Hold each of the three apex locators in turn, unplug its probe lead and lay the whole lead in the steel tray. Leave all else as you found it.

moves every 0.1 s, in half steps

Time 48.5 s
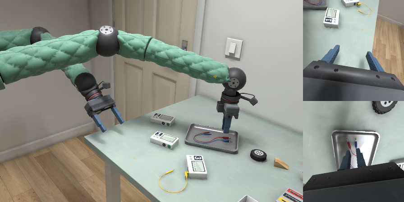C524 R578635486500600500496500400018e454550511 L467633484558563449434499425082e354572603

R438480421500500500518e492480507 L531494441506476506500
R435494418e494488506 L523502461506484504500
R435496416498498501537e496488501 L513510477503490503500
R432496415e497484497 L503508491
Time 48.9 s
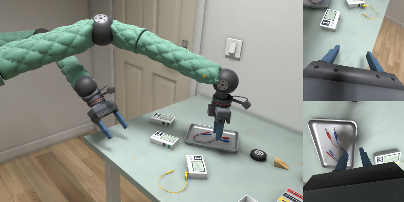C524 R564631468501600500497500400047e449541514 L473634473562568461447500415082e362572592

R433496419498498501526 L498500494500498500500
R433496417
R435496418501498502518e508492485
R440500419e510492480
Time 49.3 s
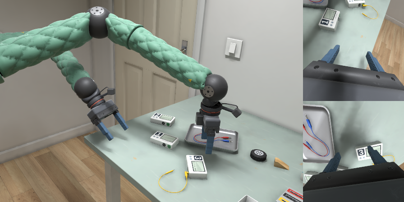C524 R552631453501600500498500400084e447535514 L473634473562568461447500415082e362573591

R447504429500500500519e511498482
R460512450498500501500e513512487
R476516472
R488514489
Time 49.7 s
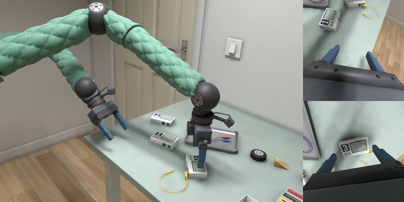C524 R542634440500600500498500400110e448532511 L473634473562568461447500415082e362573591

hold
hold
R497496499
hold
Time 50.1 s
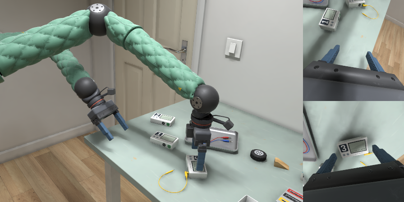C524 R542635439500600500498500400110e448533511 L473634473562568461447500415082e362573591

hold
hold
hold
hold
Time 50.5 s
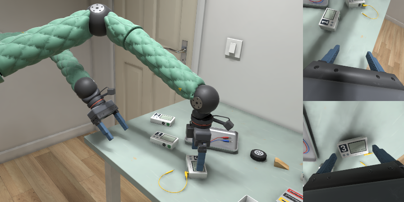C524 R542636439500600500498500400110e448533511 L473634473562568461447500415082e362573591

L496496501
hold
L496498501
hold
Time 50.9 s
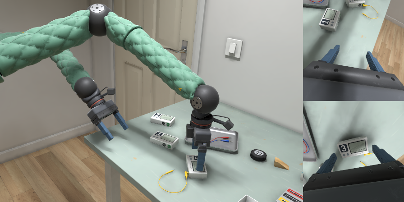C524 R542635439500600500498500400110e448533511 L473634473562568461447500415082e362573591

hold
R496514501
R496534501
R496540499
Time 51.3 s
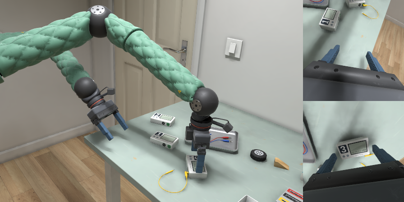C524 R542639440500600500498500400110e449535512 L473634473562568461447500415082e362573591

R497532499
R497518499
Re511516490
hold
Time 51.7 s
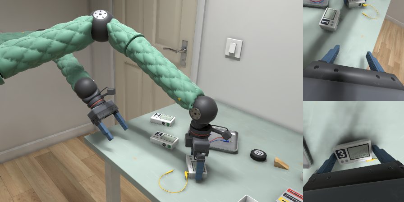C524 R542645439500600500498500400110e450538511 L473634473562568461447500415082e362573591

hold
hold
R498498501500500500480
hold
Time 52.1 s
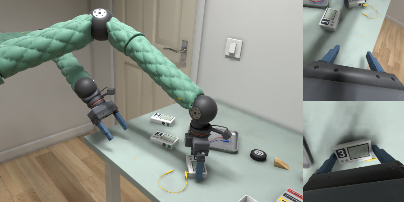C524 R542644439500600500498500400110e450537511 L473634473562568461447500415082e362573591

hold
hold
hold
hold
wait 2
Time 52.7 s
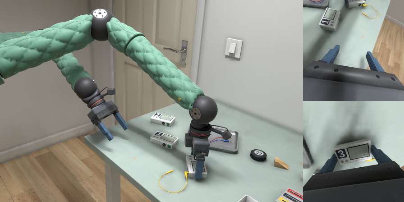C524 R542644439500600500498500400100e450537511 L473634473562568461447500415082e362573591

R477494507499488498500
R456492519501476497500
R437492527500466500500
R432492529500462500500
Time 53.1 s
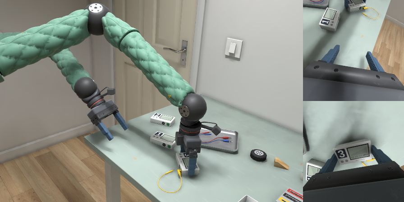C524 R533644444501600500517500401100e445533515 L473634473562568461447500415082e362573592

R428494530500460500500e471476526
R430496529500460500500e471474522
R426496531501458502500e470474523 L497496499
R427494528501460502500e470478523
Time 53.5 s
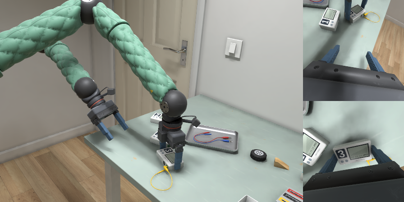C524 R518644450500600501545501410100e437524520 L473634473562568461447500415082e362573591

R428494530500462500500e468478523
R430494529500462500500e467478521
R428496532500460500500e466476519
R430494529500460500500e468478517
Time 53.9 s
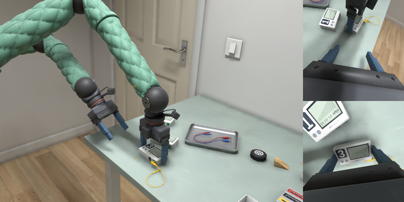C524 R504644456501600501568500427100e428515524 L473634473562568461447500415082e362573591

R430494529500462500500e468478517
R433496526498464501500e470480516
R446498522498470501500e478490511
R461498515501478502500e488498508
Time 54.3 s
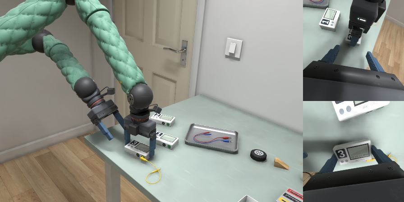C524 R492644461500600500584500445100e420508527 L473634473562568461447500415082e362573591

R478496509
R492494502
R497496499500500500500
hold
R497496499499500498511
